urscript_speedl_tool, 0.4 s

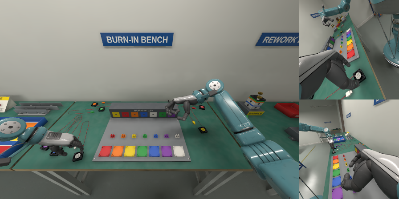R 111 348 316, -41 68 -61, -83 0 56, 14, tips 17 27 106, 17 67 107, 6 43 74. L -354 468 226, 4 100 1, -94 4 -33, 34, tips 15 -13 125, 15 -80 126, 6 -43 74. Base. Head 0 37. Camera 516, 0 60 80, 100 0 0

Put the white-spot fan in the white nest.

speedl(in_tool([-0.001, 0.001, 0.000, 0.17, 0.19, -0.15]), a=5) # right
rq_move(217) # right
set_thumb([0.000, 0.000, 0.000]) # right
set_index([0.000, 0.000, 0.000]) # right
set_middle([0.000, 0.000, 0.000]) # right
speedl(in_tool([-0.001, -0.001, 0.068, 0.00, 0.00, 0.08]), a=5) # left
rq_move(166) # left
set_thumb([0.000, 0.000, 0.000]) # left
set_index([0.000, 0.000, 0.000]) # left
set_middle([0.000, 0.000, 0.000]) # left
set_base([0.000, 0.000, 0.000])
set_head([0.00, 0.00])
